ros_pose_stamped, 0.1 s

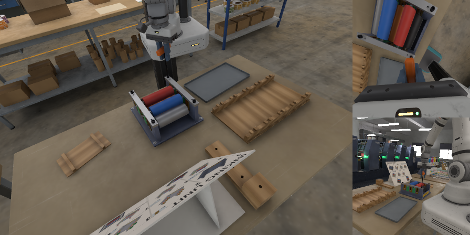R 385 -116 202, -1 0 -100, -78 -63 0, 17. Base. Camera 1034 -272 552, -66 17 -73, 35 93 -9
pose: {position: {x: 0.3849, y: -0.1160, z: 0.2016}, orientation: {x: -0.902, y: 0.431, z: 0.004, w: 0.000}}
gripper: {position: 0.0170}
base: {forward: 0.0000, left: 0.0000, turn_left: 0.000}

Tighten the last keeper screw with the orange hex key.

pose: {position: {x: 0.3861, y: -0.1157, z: 0.2015}, orientation: {x: -0.979, y: 0.203, z: 0.003, w: -0.001}}
gripper: {position: 0.0000}
base: {forward: -0.0001, left: 0.0000, turn_left: 0.000}
